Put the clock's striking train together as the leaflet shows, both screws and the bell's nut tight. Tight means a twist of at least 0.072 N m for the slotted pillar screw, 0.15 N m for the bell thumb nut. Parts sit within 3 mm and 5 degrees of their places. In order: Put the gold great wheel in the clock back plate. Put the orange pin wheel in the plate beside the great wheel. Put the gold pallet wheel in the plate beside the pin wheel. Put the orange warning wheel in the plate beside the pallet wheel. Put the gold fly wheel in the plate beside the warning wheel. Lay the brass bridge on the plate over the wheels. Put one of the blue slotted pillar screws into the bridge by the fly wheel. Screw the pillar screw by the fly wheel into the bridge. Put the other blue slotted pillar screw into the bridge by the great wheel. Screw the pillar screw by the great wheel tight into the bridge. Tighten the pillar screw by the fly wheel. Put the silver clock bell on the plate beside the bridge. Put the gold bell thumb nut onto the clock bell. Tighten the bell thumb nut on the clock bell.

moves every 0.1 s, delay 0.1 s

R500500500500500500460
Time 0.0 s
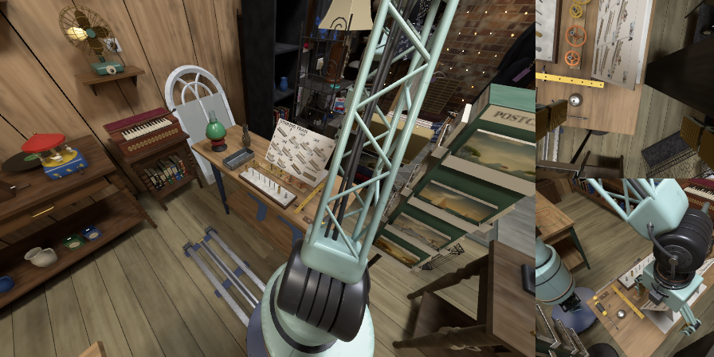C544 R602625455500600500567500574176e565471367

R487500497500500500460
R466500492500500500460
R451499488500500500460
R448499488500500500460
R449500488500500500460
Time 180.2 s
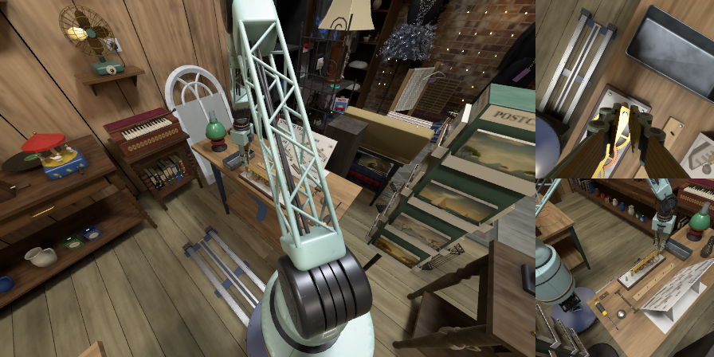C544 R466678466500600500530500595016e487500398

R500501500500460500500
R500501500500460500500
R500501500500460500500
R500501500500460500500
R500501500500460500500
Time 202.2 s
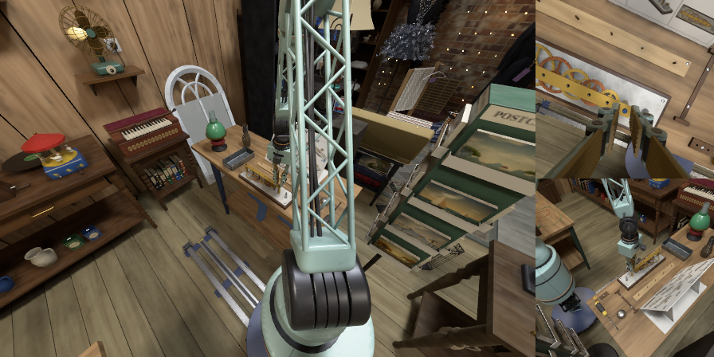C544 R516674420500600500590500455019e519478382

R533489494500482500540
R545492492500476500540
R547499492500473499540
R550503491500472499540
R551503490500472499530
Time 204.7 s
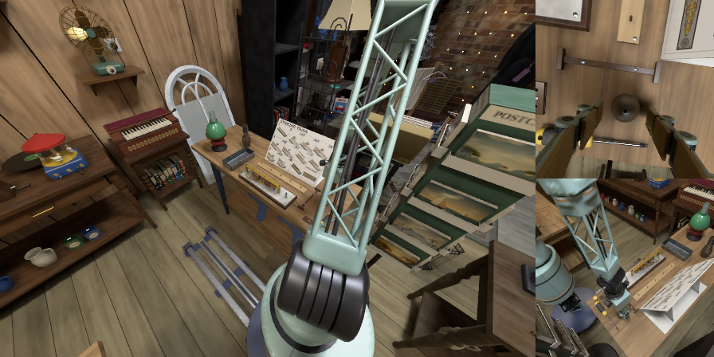C544 R582692408500600500568500574076e573491387

R500513500
R500511501
R500506500
hold
hold
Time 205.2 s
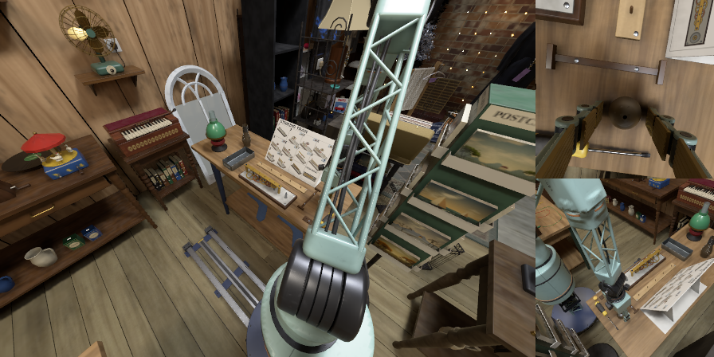C544 R582698408500600500567500574076e575497391

hold
R500500500500500500475
hold
hold
hold
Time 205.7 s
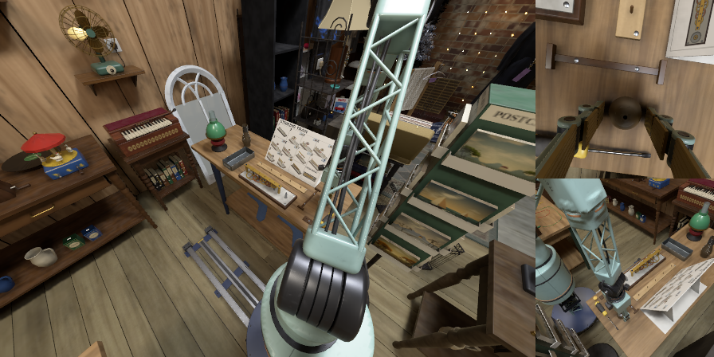C544 R582698408500600500567500574066e575497391

hold
hold
R500500500500500500494
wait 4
R500486500
R500471500
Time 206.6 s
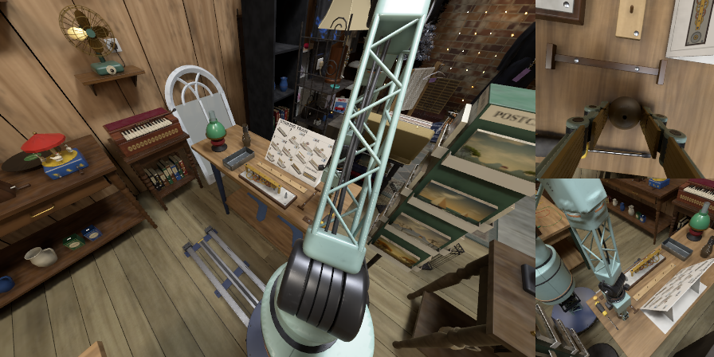C544 R582698408500600500567500574056e575497391

R500459499
R498457500
R485460501499498501500
R471469502500495501500
R459484503499491500500
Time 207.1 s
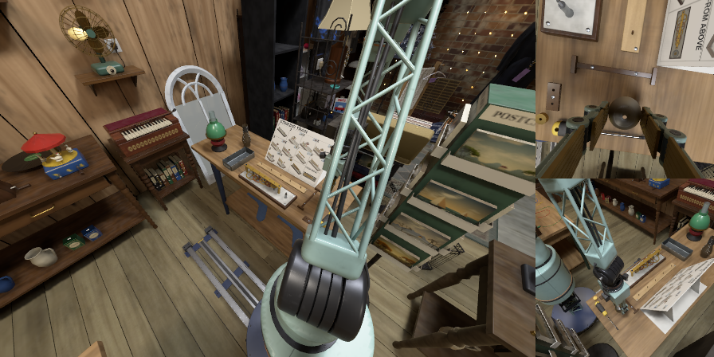C544 R578677409500600501566499575056e567481378

R451495503499489500500
R448501504500489501500
R448502503500490502500
R449502502500490502500
R449502503500489502500
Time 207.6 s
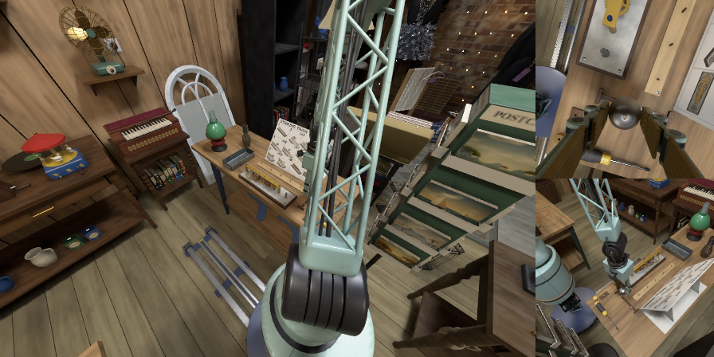C544 R552675410502600500551499586056e547476379

R449502504500489502500
R450503503500490502500
R460510502500492502500
R472516502500494502500
R486519501
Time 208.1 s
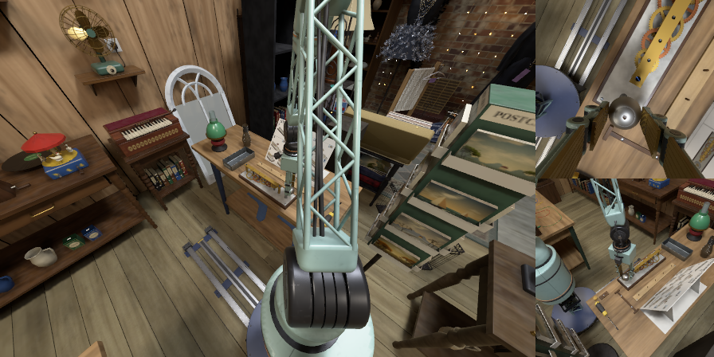C544 R528678412502600500535499594056e528478383

R495517500
R500510500
hold
hold
hold
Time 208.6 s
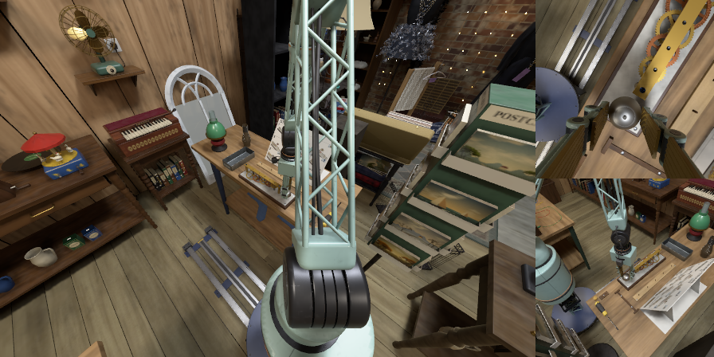C544 R526683412500600500534500594056e526483389

hold
R501501500
R501502501
R501504501
R500505500
R500505500
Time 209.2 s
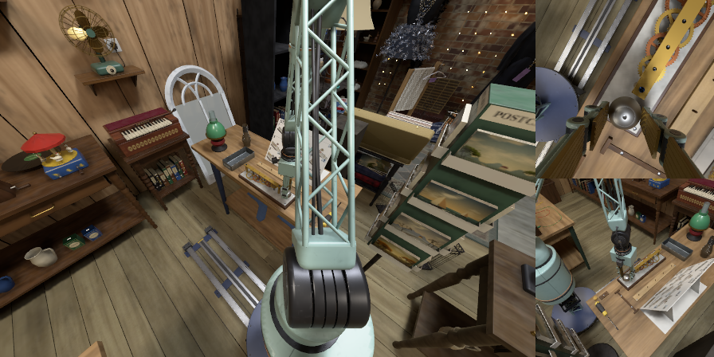C544 R526684412500600500534500594056e526484389

R500505500
R500505500
R500506500
R500506500
R500505500
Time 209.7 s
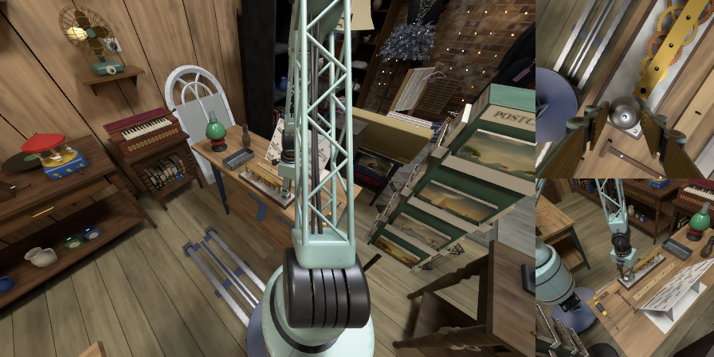C544 R526687412500600500534500594056e526486392

R500505500
R500505500
hold
R500500500
hold
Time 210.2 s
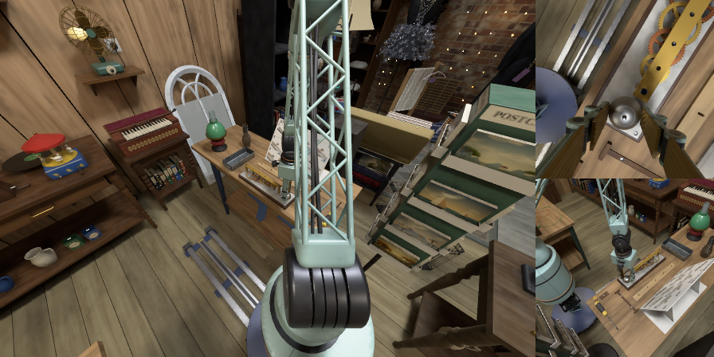C544 R526689412500600500534500594056e526488394

hold
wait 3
R500500500500500500510
hold
hold
hold
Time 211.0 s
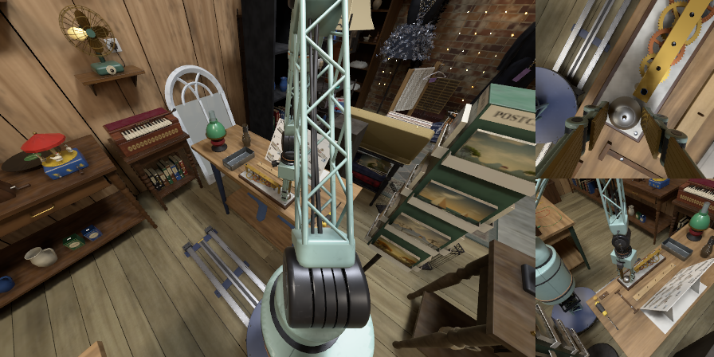C544 R526689412500600500534500594064e526488393

R500497500
R500490500
R500483500
R500478500
R500481500
